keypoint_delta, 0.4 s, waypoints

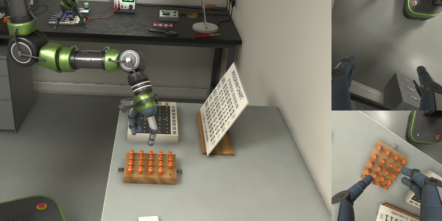R -32 756 1236, 0 100 0, -58 0 81, 61, tips 0 -39 146, 12 39 147, -12 39 147. L -453 757 2269, 0 100 0, -91 0 -41, 126, tips 0 75 145, 12 -74 147, -12 -74 147. Base. Camera 895, 2 47 88, 100 -5 0

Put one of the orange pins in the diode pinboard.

R547501524480501527518501472t500519500i500482500m500482500 L500500500500500499500500499 B500500500
